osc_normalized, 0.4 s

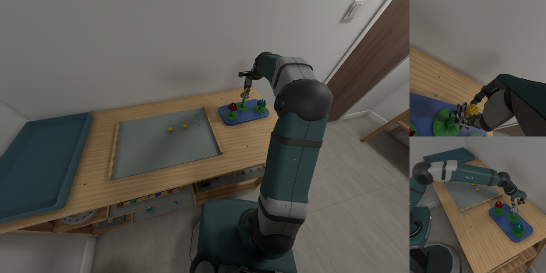R 731 11 148, 0 0 -100, 100 -1 0, 8, tips 9 28 125, 21 59 126, 7 45 70. Camera 14 180 615, 60 6 -80, 10 -99 0

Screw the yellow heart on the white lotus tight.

[0.000, 0.000, 0.000, 0.000, 0.000, 0.000, 0.77, -0.018, -0.112, 0.025, -0.020, 0.111, 0.033, 0.000, 0.000, 0.000]
